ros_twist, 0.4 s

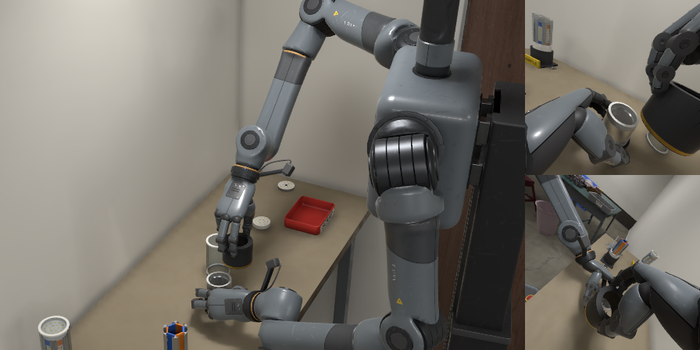R 420 -50 163, -1 1 -100, 21 98 1, 59, tips 16 9 124, 27 85 125, 6 85 124, -14 42 56. L 446 1 45, 37 -76 -54, -90 -44 1, 72, tips 17 -2 124, 28 -90 125, 6 -91 125, -13 -41 66. Camera 0 1388 1198, 22 -84 -50, -96 -26 3

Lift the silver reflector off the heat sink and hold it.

right_twist: {linear: {x: -0.035, y: -0.060, z: 0.001}, angular: {x: 0.02, y: -0.02, z: 0.70}}
right_gripper: {position: 0.045}
right_thumb: {thumb_x: 0.000, thumb_y: 0.000, thumb_z: 0.000}
right_index: {index_x: 0.000, index_y: 0.000, index_z: 0.000}
right_middle: {middle_x: 0.000, middle_y: 0.000, middle_z: 0.000}
right_ring: {ring_x: 0.000, ring_y: 0.000, ring_z: 0.000}
left_twist: {linear: {x: -0.002, y: 0.003, z: 0.044}, angular: {x: 0.06, y: 0.03, z: 0.00}}
left_gripper: {position: 0.071}
left_thumb: {thumb_x: 0.000, thumb_y: 0.000, thumb_z: 0.000}
left_index: {index_x: 0.000, index_y: 0.000, index_z: 0.000}
left_middle: {middle_x: 0.000, middle_y: 0.000, middle_z: 0.000}
left_ring: {ring_x: 0.000, ring_y: 0.000, ring_z: 0.000}
